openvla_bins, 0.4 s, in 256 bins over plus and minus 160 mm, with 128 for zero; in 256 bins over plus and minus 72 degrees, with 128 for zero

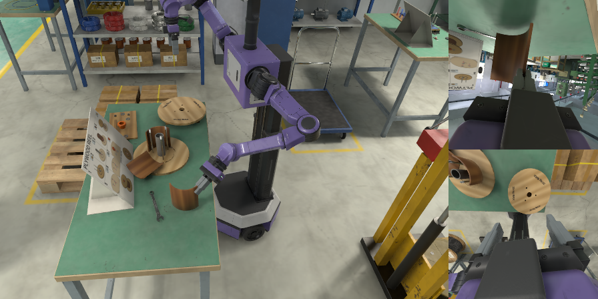R -251 -506 1611, -3 75 66, -30 -63 71, 94. L -113 168 1332, -65 75 -13, 67 50 -54, 5. Base. Camera 1981, 3 -75 -66

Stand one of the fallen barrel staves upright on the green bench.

128 128 128 128 128 128 255 127 130 131 128 128 128 0 128 128 128
